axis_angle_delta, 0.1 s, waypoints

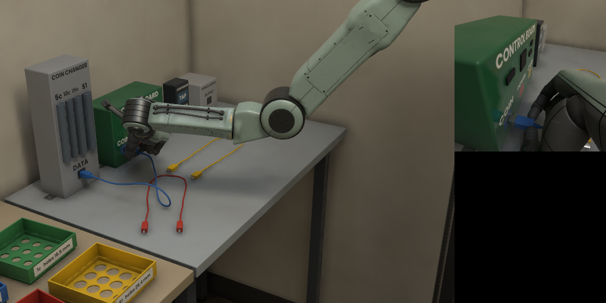R 758 -74 37, 49 -16 -86, -28 -96 2, 3, tips 19 39 128, 24 69 132, 8 54 75, -14 52 67. Camera 46 1352 782, 27 -86 -42, -95 -30 0

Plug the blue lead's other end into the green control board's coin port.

position: 0.4 0.0 0.0; rotation: 0.93 -0.03 -0.37 0.3; gripper: 0.0; thumb: 0.5 2.3 -1.2; index: 0.5 -2.3 -1.5; middle: 0.0 0.0 0.0; ring: 0.0 0.0 0.0
